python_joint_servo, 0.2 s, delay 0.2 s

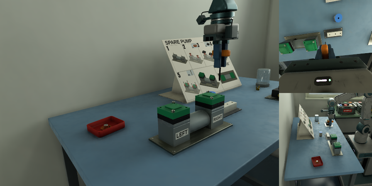R joints -16 0 -16 113 0 67 1, 435 2 182, -1 0 -100, -2 -100 0, 15. Torso joints 430. Base. Camera 44 563 275, 82 -51 -26, -55 -83 -6
arm.servo_j([-0.274, 0.008, -0.271, 1.971, 0.004, 1.172, 0.023])
arm.gripper.move(0.015)
torso.move(0.430)
base.move(0.000, 0.000, 0.000)

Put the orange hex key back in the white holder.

arm.servo_j([-0.227, 0.091, -0.302, 2.068, 0.023, 0.997, -0.104])
arm.gripper.move(0.000)
